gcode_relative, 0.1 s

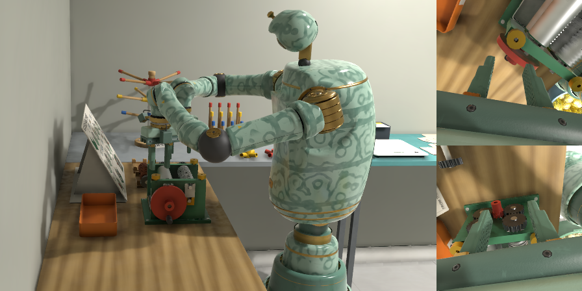R 443 -212 174, 0 1 -100, -99 -17 0, 50. L 512 64 197, 1 0 -100, -88 -47 0, 40. Base. Camera 503 1817 708, -9 -97 -25, -100 8 5

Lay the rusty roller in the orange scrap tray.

T1 G91 G1 X13.1 Y-18.0 Z-7.9 A0.0 B-0.1 C-0.5 S50.1
T2 G91 G1 X-5.0 Y14.3 Z-0.9 A0.0 B-0.1 C2.7 S39.8
